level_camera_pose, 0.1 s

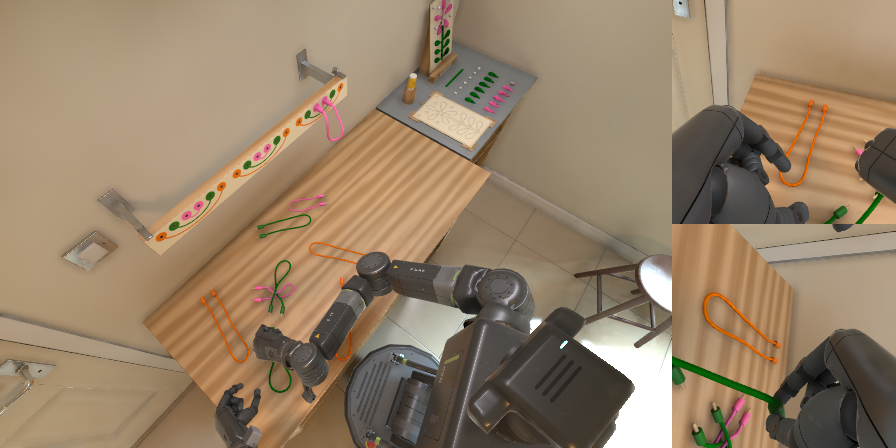R -200 949 167, -11 76 64, -98 1 -18, 0, tips 14 36 124, 16 59 126, 7 44 70, -10 40 62, -21 39 56. L -238 896 24, 19 71 68, 96 0 -27, 17, tips 15 -25 125, 15 -69 125, 6 -43 74, -10 -40 66, -21 -39 60. Base. Camera 1100, -2 88 48, 100 2 0
R450737292489576564402501482000t500500500i500500500m500500500r500500500l500500500 L441724256519571568596500473017t500500500i500500500m500500500r500500500l500500500 B500500500

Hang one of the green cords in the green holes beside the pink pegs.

R448724293483581557405503468000t502517494i503482493m500500497r500500497l501500498 L441726257519571568596500473017
